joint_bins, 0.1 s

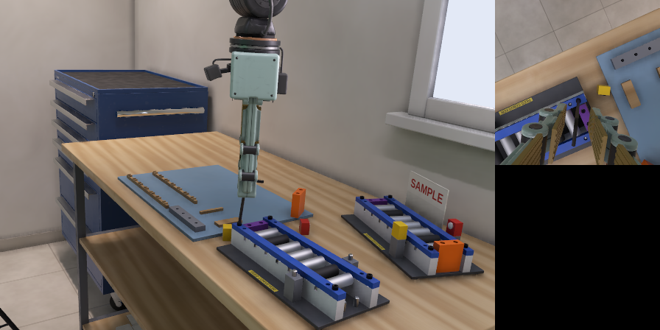R joints 14 58 80 0 42 19, 929 -222 144, 0 0 -100, 54 84 0, 34. Torso joints 264. Base. Camera 421 -951 429, 55 79 -27, 83 -56 6

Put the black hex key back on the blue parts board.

128 126 127 128 131 129 49 128 128 128 128
